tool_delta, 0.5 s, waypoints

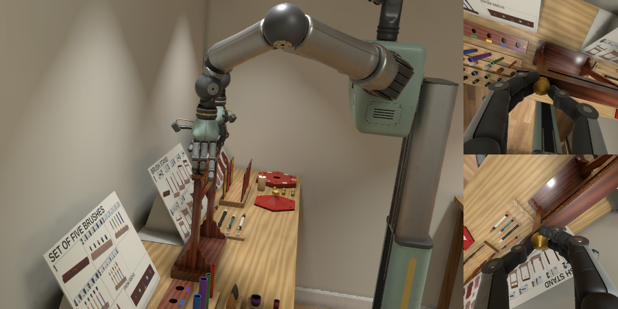R -28 388 1565, 0 100 -1, -71 0 -70, 20, tips 0 -20 145, 23 7 146, 0 17 146, -23 84 143. L -51 391 1322, 0 100 0, -7 0 100, 17, tips 0 19 145, 23 -11 146, 0 -16 147, -23 -84 143. Base. Camera 743, 2 25 97, 100 -9 0

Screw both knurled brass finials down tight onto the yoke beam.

R500494499500500595485t500501500i500500501m500500501r500501500 L503495498500500595486t500501500i500501500m500501500r500499500 B500500500
